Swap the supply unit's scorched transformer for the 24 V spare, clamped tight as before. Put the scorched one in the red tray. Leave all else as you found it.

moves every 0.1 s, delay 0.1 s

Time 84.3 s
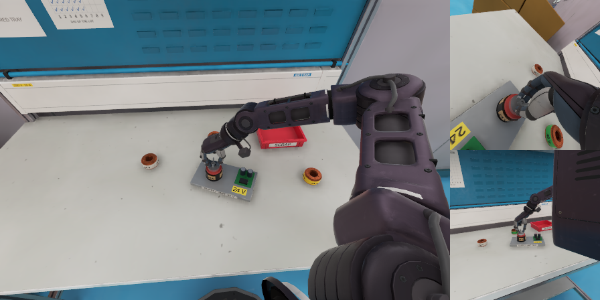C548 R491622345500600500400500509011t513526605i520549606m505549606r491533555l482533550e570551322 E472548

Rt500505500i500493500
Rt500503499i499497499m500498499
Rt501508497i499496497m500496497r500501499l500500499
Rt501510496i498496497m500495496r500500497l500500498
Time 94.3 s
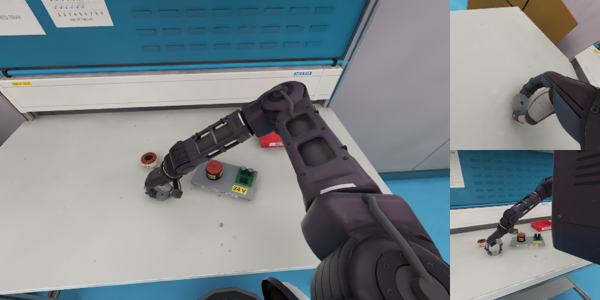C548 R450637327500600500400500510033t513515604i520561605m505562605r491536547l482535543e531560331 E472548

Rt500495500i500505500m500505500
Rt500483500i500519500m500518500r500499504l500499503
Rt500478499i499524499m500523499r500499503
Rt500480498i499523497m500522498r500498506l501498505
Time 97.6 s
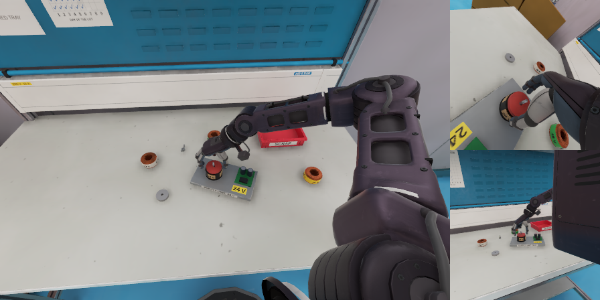C548 R490625345500600500400500510056t513505604i520575605m505574605r492534556l482533550e569552322 E472548

R500500499t500505500i500495500m500495500
Rt500505500i500495500m500495500
Rt500504500i500495500m500495500
Rt500504500i500495500m500495500
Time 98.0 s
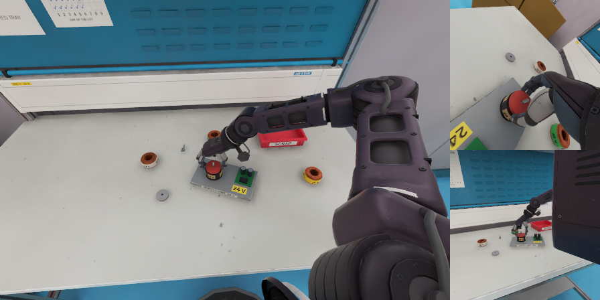C548 R491625345500600500400500510046t513510604i520569605m505569605r492534556l482533550e569552322 E472548

Rt500499500i500495500m500500499
Rt500503500i500499500m500499500
Rt500509499i499498499m500497499r500500498l501500499
Rt501514499i499496500m500494499l501500498
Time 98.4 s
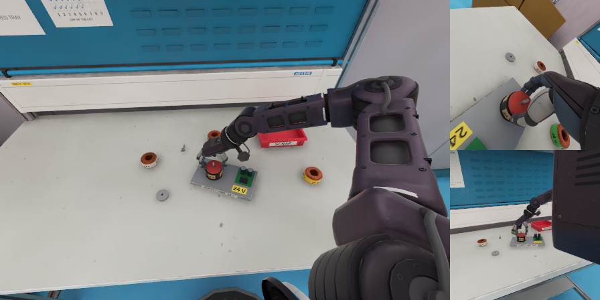C548 R491625345500600500400500510045t513510604i520568605m505568605r492533555l482533550e569552322 E472548

Rr500500497
Rt501513499i500493500m500492499l501500498
Rr500500498l501500498
R499495499r500500498
R499487499i499494499r500500498l500500498
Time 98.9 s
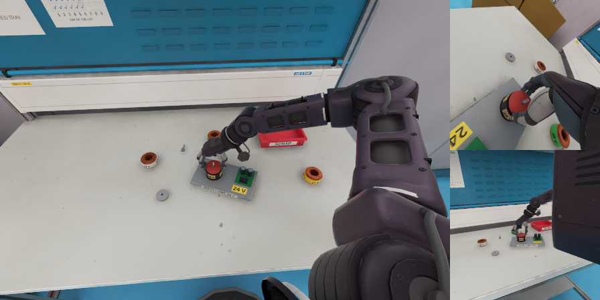C548 R491625345500600500400500510043t513511605i520567606m505567606r492533552l483533547e569552322 E472548

R499477498
R499471497t500513498r500500498l500500498
R493473489
R483486472e494487502
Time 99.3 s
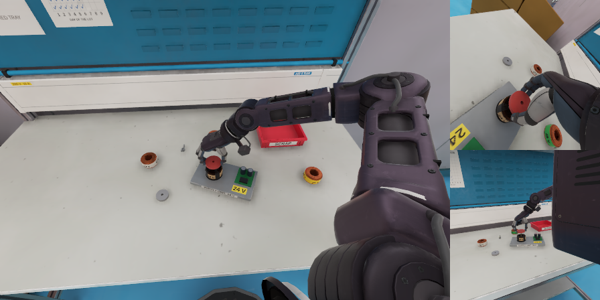C548 R490616345500600500401500510043t513511605i520567605m505567606r492533550l482533545e571549321 E472548

R474500457m500493498r500501498l500501499
R469508450
R469515450
R470522453
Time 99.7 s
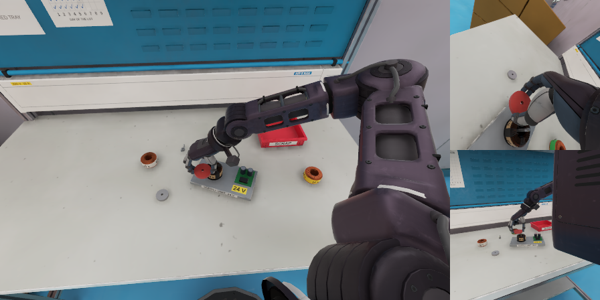C548 R480616329500600500400500510043t513511605i520567605m505567605r492534548l482534544e563547325 E472548

R476532461
R485541476r499501499l500501499
R493542488
R498532496
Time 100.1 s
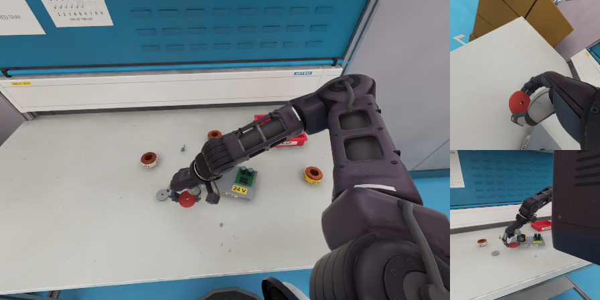C548 R472630316500600500400500510043t513511605i520567605m505567605r492534548l482534543e555560328 E472548

R500519499
R500510500r500501500
R499504499
hold
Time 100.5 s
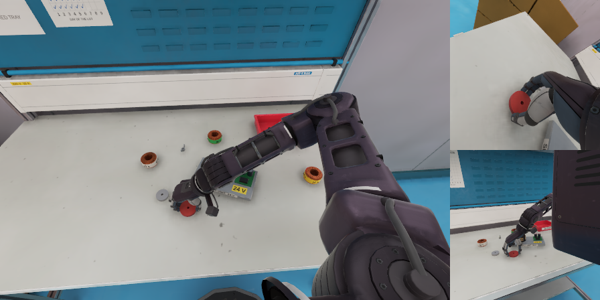C548 R472637315500600500400500510043t513511605i520567605m505567605r491535547l482535543e554564328 E472548

hold
Rt500511499i500496500m500495499
Rt500504500i500498500m500498500
Rt500499500i500501500m500501500
Rt500497500i500503500m500503500
Rt500496500i500505500m500505500
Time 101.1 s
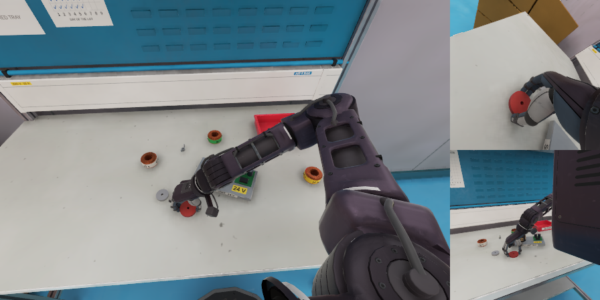C548 R472637315500600500400500510046t513509605i520567605m505568605r491536547l482535543e554564328 E472548

Rt500485500i500517500m500516500r500499503l500498502
Rt500481498i499522498m500526499l500499504
Ri499519497m500526498r500498504
Rt500493499i500507498m500520497r500499505l500500502
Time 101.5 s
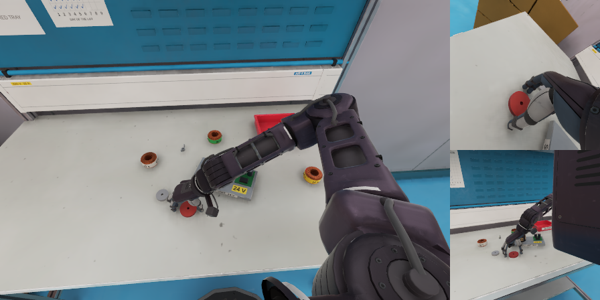C548 R472637315500600500400500510081t513493604i520587605m505588605r492534550l482533545e554564328 E472548

Ri501500500m500501500l501499503
Ri500498501m500493501r500501503
Rm500491502r500500502
R500498499l500500501
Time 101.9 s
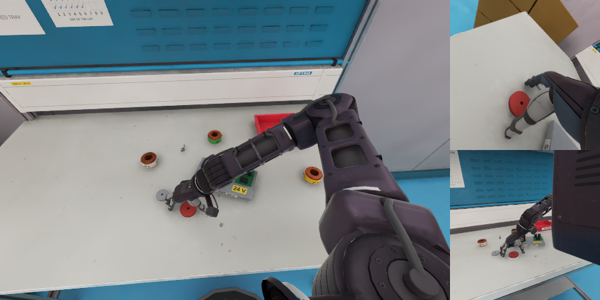C548 R472637315500600500400500510081t513489603i520590604m505593605r492534555l482533548e554564328 E472548

R500488499500501500500l500500501
R500475500500503500500l500500501
R503464506500510500500e510478499
R509459514500516500500
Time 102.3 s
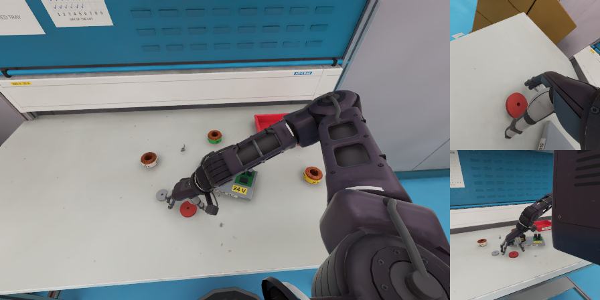C548 R472631316500600500401500513081t513489603i520589604m505590605r492533555l482532550e556559327 E472548

R517462526500519500500
R523468537500520499500
R527476545501520499500
R529483547501518500500
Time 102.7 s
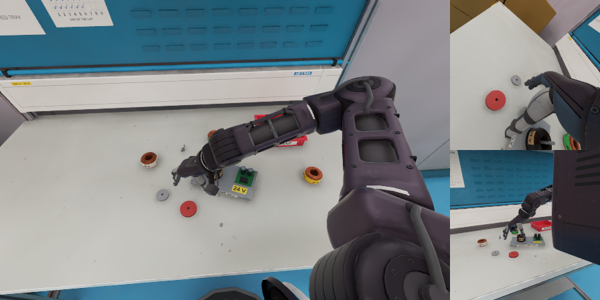C548 R480617328500600500408500539081t513489603i520589604m505590605r492533555l482533550e567552324 E472548

R527493544500518500500
R523503538500518500500
R514514523500515499500e504505498
R505521509501510500500e498507502
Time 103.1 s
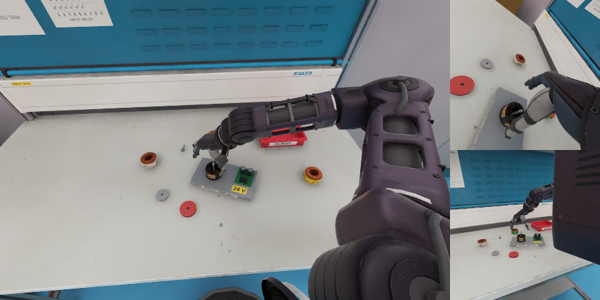C548 R490615344500600500420500560081t513489603i520589604m505590605r492533555l482533550e572553320 E472548

R500519501501505500500
R499511499
R500504499
hold
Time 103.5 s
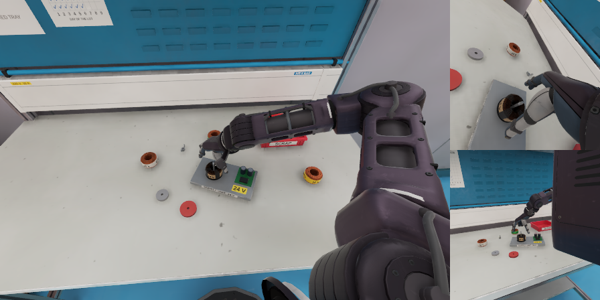C548 R491621345500600500424500565081t513489603i520589604m505590605r492533555l482533550e571554321 E472548

hold
hold
R499507499t500505501i500495501m500495500
R498515499
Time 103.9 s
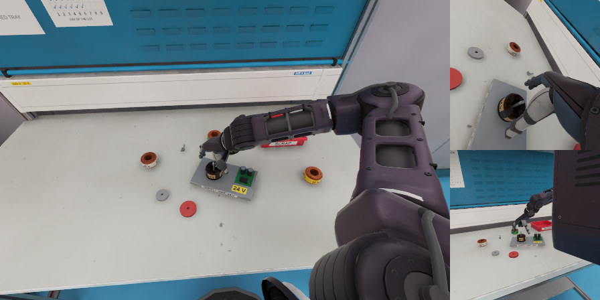C548 R491622345500600500424500565081t513490603i519588605m505589605r492533555l482533550e571555321 E472548

R498519499t500505501i500494501m500495500
R499518499t500507500i500495500m500495500
R500512499t500506500i500495500m500495500
Rt500505500i500496500m500495500
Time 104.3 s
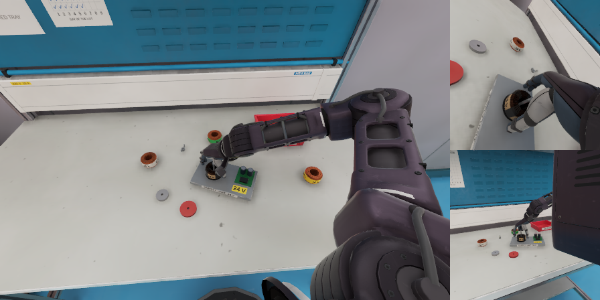C548 R490629345500600500424500565070t513499604i519580605m505582605r492533555l482533550e570558322 E472548

Rt500506500i501496500m500495500
Rt500506500i501496500m500495500
Rt500506500i500496500m500495500
Rt500506500i500496500m500495500
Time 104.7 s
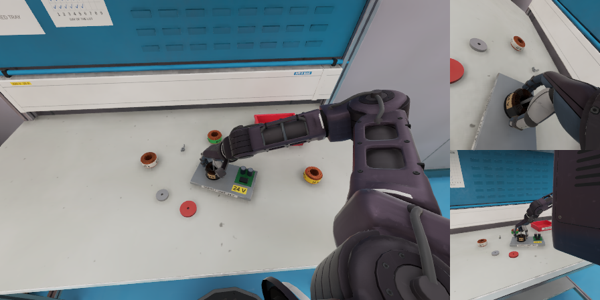C548 R490630345500600500424500565058t513505604i520575605m505576605r492533555l482533550e570559322 E472548

Rt500505500i500496500m500495500
Rt500501500i500496500m500495500
Rt500499500i500495500m500495500
Ri500495500m501500500
Rt500502500i499500500m501500500
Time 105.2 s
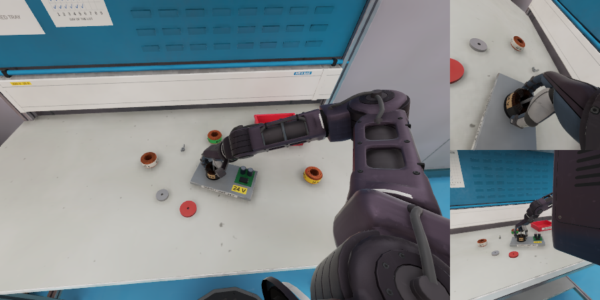C548 R490630345500600500424500565052t513506604i520570605m505571605r492533555l482533550e570559322 E472548

Rt501517499i499495500m500494499r500500499l500500499
Rt502531495i499488499m499486497r500500497l500500498
Rt503539489i499482497m499481495l501500498
Ri499481497l501501498
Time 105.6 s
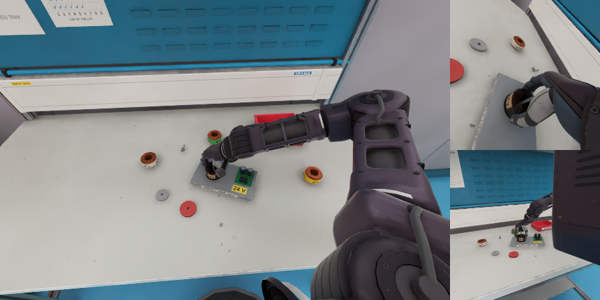C548 R490630345500600500424500565048t513509605i520570606m505571605r492533554l482533548e570559322 E472548

Rt503537488i498479496m500480494r500500498l501501498
Rt503537489r500500498
Rr500500498l500500498
hold
Rm500480495r500500498l500500498
R499497499
R499487499500501500500
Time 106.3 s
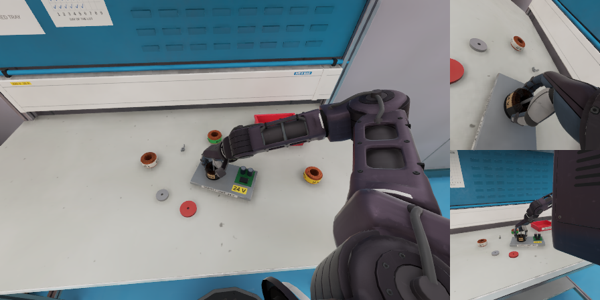C548 R490630345500600500424500565047t513510605i520569605m505570605r492533550l482533545e570558322 E472548

R499475499r500501498l500501499
R500464499500501500500
R501458500500502500500
R508459506500503500500
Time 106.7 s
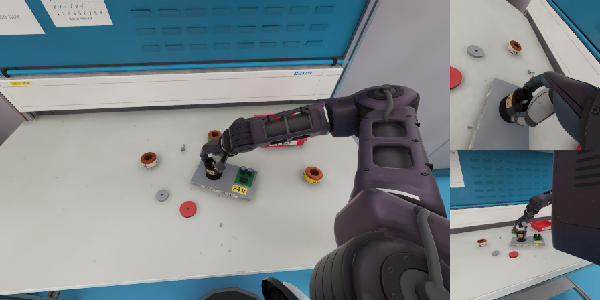C548 R491620345500600500425500566047t513510605i520569605m505570605r492534548l482534543e572553320 E472548

R518465514500504500500e516484489
R530481523500504500500
R539494530500504500500
R543503534501504500500
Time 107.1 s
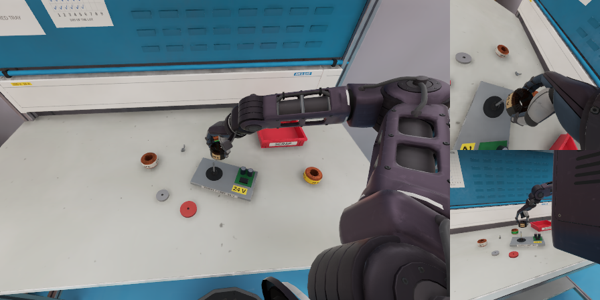C548 R499610352500600500428500570047t513510605i520569605m505570605r492534548l482534543e580551315 E472548

R544503535501504500500
R544503535501503499500
R544503535500503499500
R543503535500504500500
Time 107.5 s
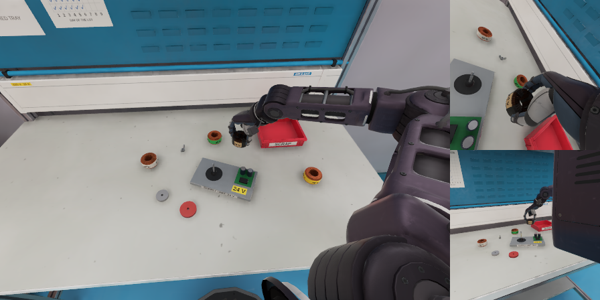C548 R517612367500600500432500573047t513510605i520569605m505570605r492534548l482534543e585552311 E472548

R543503535501504500500t502538488r500501499l500501499
R543502534501504500500
R544503534501503499500
R543503534501503499500
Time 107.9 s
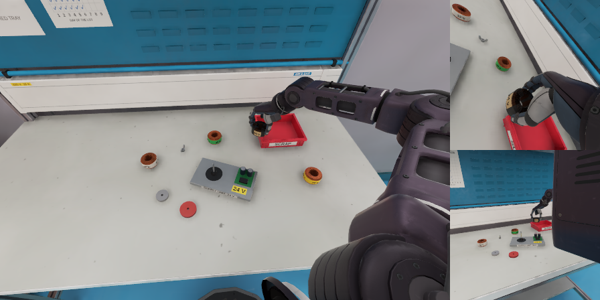C548 R534614381499600500436500577047t512510605i520569605m505570605r492535547l482535542e585554310 E472548

R542504534501504499500e488503512
R537513530500504500500e483507513
R531524524501504500500e481514515
R518534513501504499500
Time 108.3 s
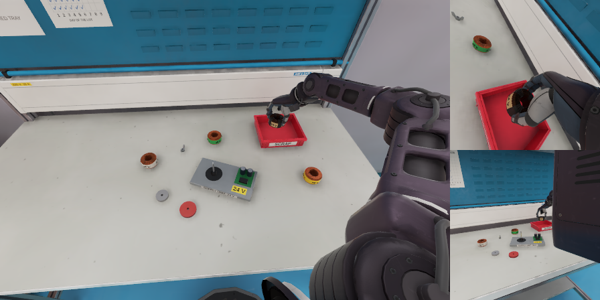C548 R551618394499600499440500580047t512510604i520569605m505570605r492535547l482535542e579557315 E472548

R506536504
R500529499500502499500
R499519498
R499509498
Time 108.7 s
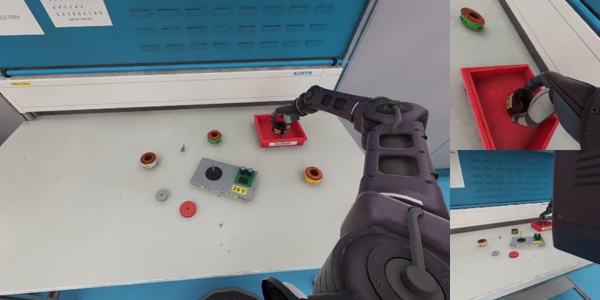C548 R554631397500600500443500582047t511510604i520569605m505570605r492535547l482535542e575563318 E472548

hold
R499499498
hold
hold
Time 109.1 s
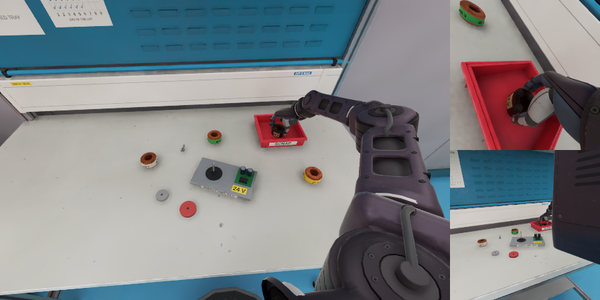C548 R554633397500600500443500582047t511510604i520569605m505570605r492535547l482535542e575564318 E472548

R500500499t502520497i499490499m500490498
Rt501500500i500499500m500499500
Rt500498500i500502500m500502500
Rt500496500i500504500m500504500
Rt500489499i500510500m500510500r500500501l500499501
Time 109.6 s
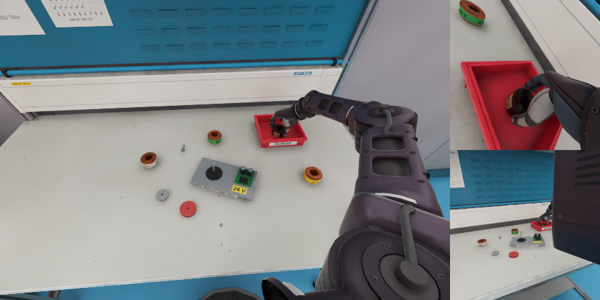C548 R554633397500600500443500582052t512507604i520571605m505572605r492535547l482535542e574564318 E472548

Rt501478497i500517499m500519500r500499505l500498504
Rt501483498i500513499m500515500r500499504l500499503
Rt501492499i500508499l501498503
Ri500503499r500500502l501499503
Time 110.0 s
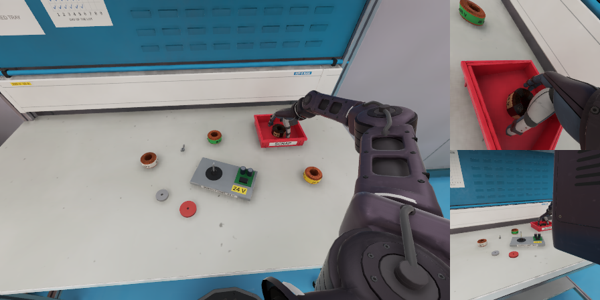C548 R554634397500600500443500582081t512488603i520587605m505589606r492534551l482534545e574564318 E472548

Rl500499503
R499492498
R499480498r500500502l500500502
R502468491i500503499
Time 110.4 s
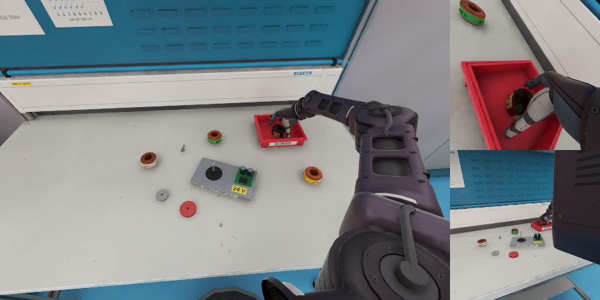C548 R554632397500600500443500582081t513489603i520586605m505590605r492534553l482532548e576562317 E472548

R506462479
R512468463r500500502
R516482451
R519494444
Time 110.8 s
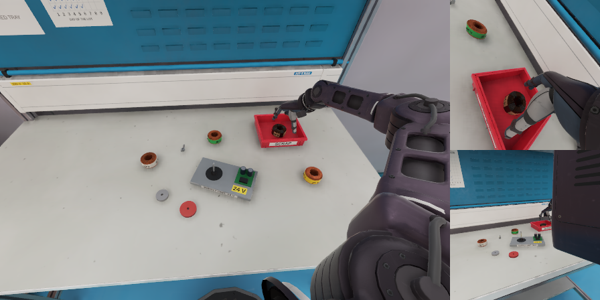C548 R557619388501600500443500582081t513489603i520588605m505590605r492534555l482533550e590556305 E472548

R519499443
R519501442
R519501442e527505445
R518503443e522507446
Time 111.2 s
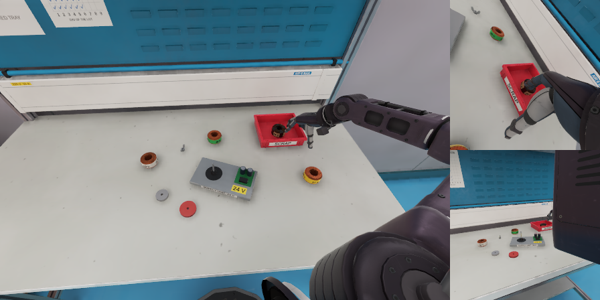C548 R565619365501600501443500582081t513489603i520588605m505590605r492534556l482533550e604556285 E472548

R518506444e517508447
R515512454
R510517469
R504517485
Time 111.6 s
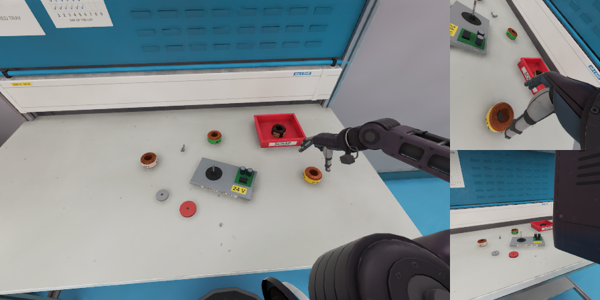C548 R572622346500600501443500582081t513489603i520588605m505590605r492534556l482533550e609558268 E472548

R501511495
R500505498
hold
hold
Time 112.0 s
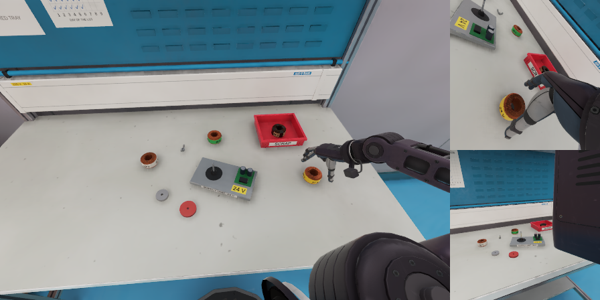C548 R573626343500600500443500582081t513489603i520588605m505590605r492534556l482533550e609558267 E472548

R499500500
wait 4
R498500501
hold
hold
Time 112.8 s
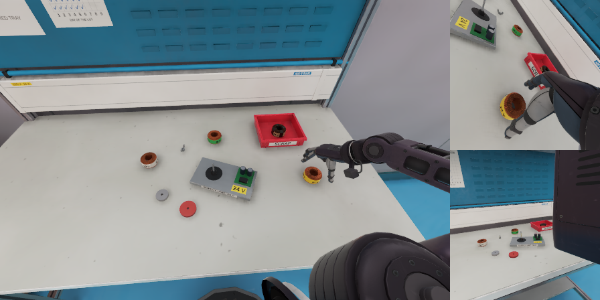C548 R573626344500600500443500582081t513489603i520588605m505590605r492534556l482533550e609558268 E472548

hold
R498508500t500505502i500495501m501495500
R498516501i500495501
R498519502i500496500
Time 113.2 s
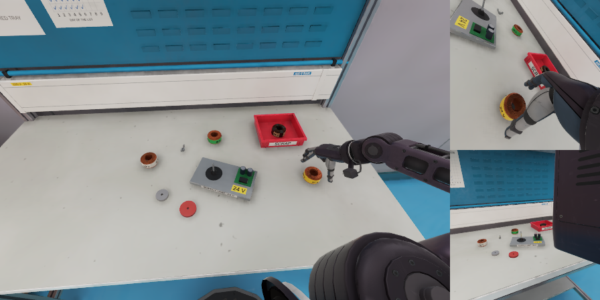C548 R573628344500600500443500582081t513491604i520584606m505588605r492534556l482533550e608559269 E472548

R498518502t500506500i500500499m500495500
R498511501i500502498m500495500
Rt500505500i501503498m500495500
R499500499t500505500i501504498m500495500
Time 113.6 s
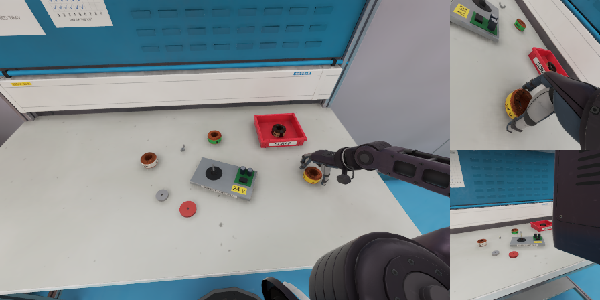C548 R572634344500600500443500582070t513498604i519579607m506582605r492534556l482533550e608559272 E472548

Rt500506500i501504498m500495500
Ri500508498m500495500
Rt500505500m500495500
Rt500505500m500495500
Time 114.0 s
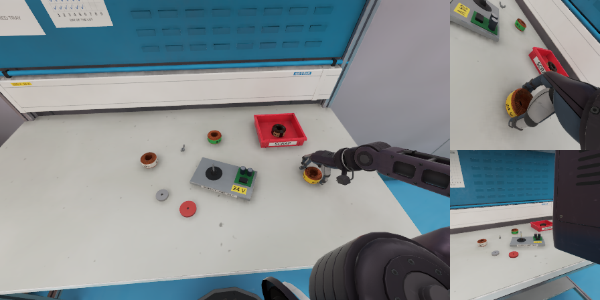C548 R572634344500600500443500582063t513504604i520583606m506576605r492534556l482533550e608559272 E472548

Rt500505500m500495500
Rt499500500m500495500
Rt500499500m500495500
Rt500506500i500498501m500497500
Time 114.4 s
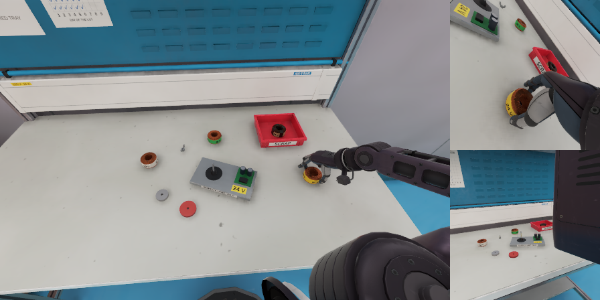C548 R572634344500600500443500582060t513505604i520587605m505570606r492534556l482533550e608559272 E472548

Rt501522497i500490502m500492498r500500498l500501499
Rt503536492i499483503m499485496l501500498
Rt503538490i499483503m499482495r500500497
Ri499487501m499475493l501500498
Rt501533489i499486499m500473492r500500498l500500498
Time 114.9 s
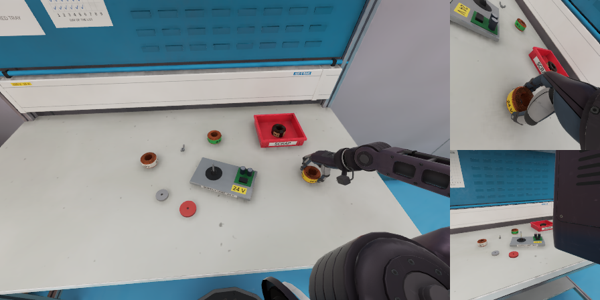C548 R572634344500600500443500582049t514513604i519576608m504573605r492534553l483533548e608559272 E472548

Rt501534489r500500498l500500498
Ri500489500m501474493r499500498l500500498
hold
Rr500500498l500501498
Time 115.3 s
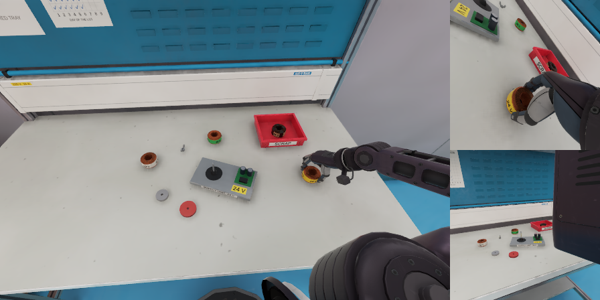C548 R572634344500600500443500582047t514513605i520573607m505572605r492534551l482533546e608559272 E472548

R499499500
R499492500
R498483500t500534489r500501498l500501499
R493470500501497500500
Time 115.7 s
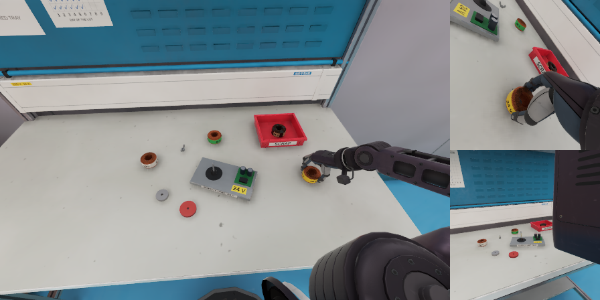C548 R572633344500600500443500582047t514513605i520573608m505572606r492534549l482534544e608558270 E472548

R486459499500493500500e502501490
R472459500500490500500
R459466501500490500500
R449478501500491500500r499501499
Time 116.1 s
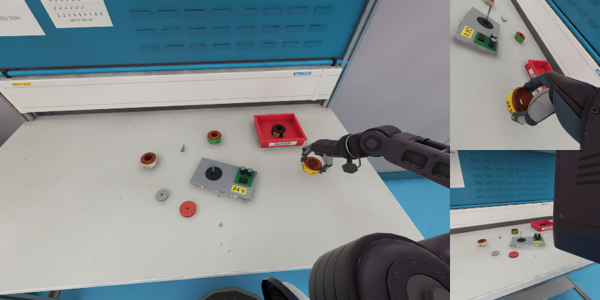C548 R565619344500600500435500576047t513513605i520573608m506572606r492535548l482535543e608558271 E472548

R444487501500491500500
R443491501500491500500
R443493501500492501500
R443493500500492501500
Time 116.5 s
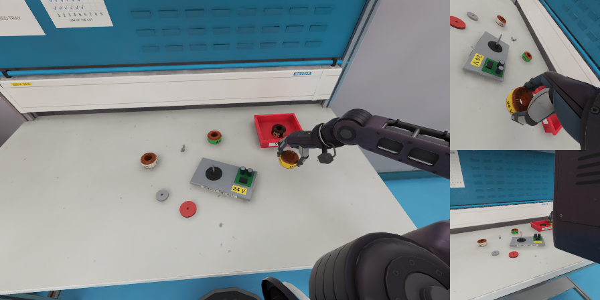C548 R544614345501600500426501568047t513513605i520573608m506572606r491536547l482535543e604556284 E472548

R442493500500492500500
R443493500500491500500
R443493500500491500500
R444492500500492501500
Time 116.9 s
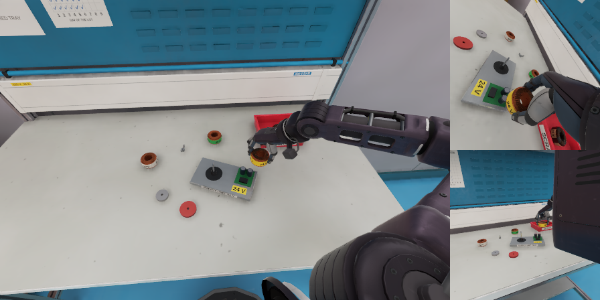C548 R521612345501600500419501559047t513513605i520573608m506572606r491536547l482535543e595555300 E472548

R443492500501492501500
R444493500501492500500
R446494499500492500500
R461501499500493501500
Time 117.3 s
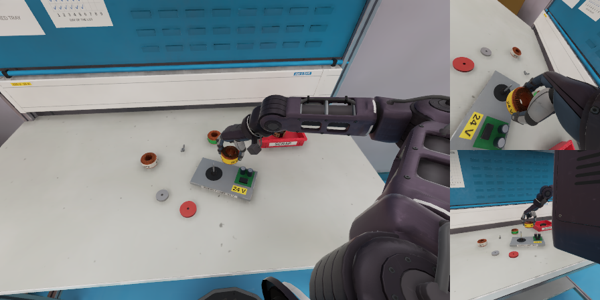C548 R499610345501600500413501549047t513513605i520573608m506572606r491536547l482535543e580554315 E472548

R478508499500495501500
R491510499t502535488i498490499r500501500
R497505499501499500500e496494504
Re498492502
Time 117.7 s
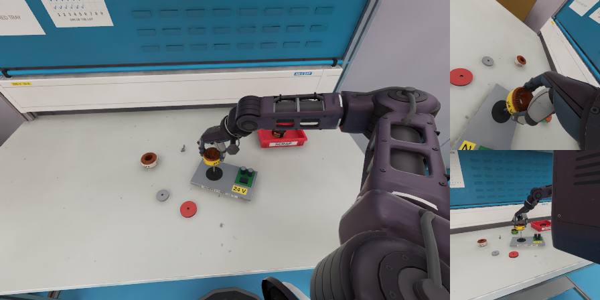C548 R490613345500600499410500544047t513513605i520573607m506572606r491536547l482535543e574555319 E472548

R499498499
hold
hold
hold
hold
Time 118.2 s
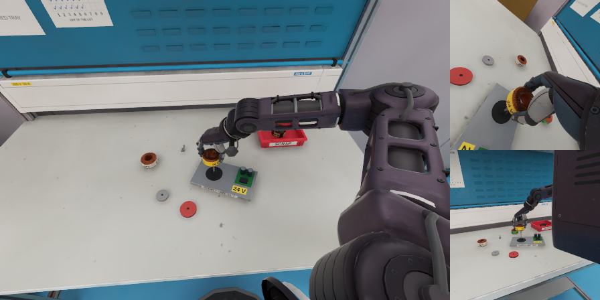C548 R490614346500600500410500544047t513513604i520573607m505572606r491536547l482535543e574554319 E472548

hold
R500497497
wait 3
R502500498
R504503498
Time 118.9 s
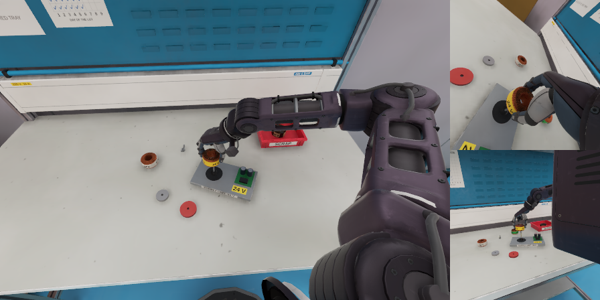C548 R491613345500600500410500544047t513513604i520573607m505572606r491536547l482535543e575554319 E472548

R503510498
R501516499
R500522499
R499524499
